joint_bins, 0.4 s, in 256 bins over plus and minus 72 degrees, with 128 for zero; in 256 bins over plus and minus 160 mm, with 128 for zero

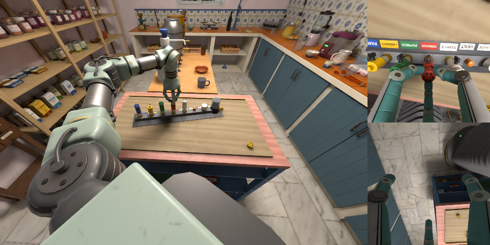R joints 108 70 -85 112 -127 137 83, 396 -382 267, 0 0 -100, 0 100 0, 142, tips 0 -82 147, 71 41 147, -71 41 147. L joints 94 63 -94 81 -123 110 -26, 509 469 138, 0 0 -100, 99 -16 0, 23, tips 0 18 146, 17 -9 146, -18 -11 145. Torso joints 360. Base. Head 39 46. Camera 88 50 575, 54 43 -73, 62 -78 0

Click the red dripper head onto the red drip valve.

128 128 128 128 128 128 128 255 128 128 128 128 128 128 128 128 128 124 128 129 128 129 123 130 47 128 128 129 128 128 128 128 128 129 128 128 128 128 128 128
